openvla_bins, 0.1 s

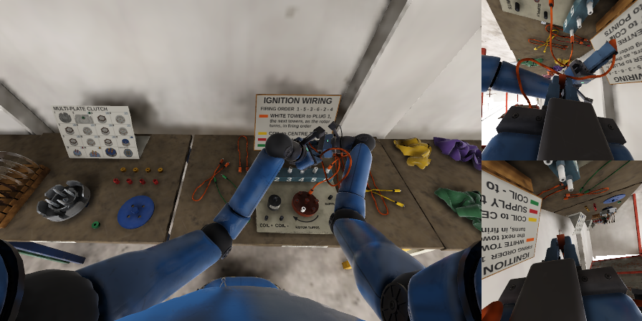R 268 -59 804, -82 1 57, -39 72 -57, 13. L 268 -8 657, 73 14 67, -23 -87 43, 13. Base. Head 0 52. Camera 850, 0 -61 -79

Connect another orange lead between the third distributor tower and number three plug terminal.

128 140 143 129 128 129 1 130 141 144 118 128 119 1 128 128 128 128 128
